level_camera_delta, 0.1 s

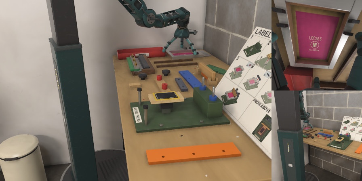R 263 387 1509, -7 100 -2, -26 -4 -96, 148, tips 0 -109 135, 94 55 138, -95 55 138. Base. Camera 412, -1 39 92, 100 4 0

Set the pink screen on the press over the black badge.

R500513500500500500500t500500500i500500500m500499500 B500500500
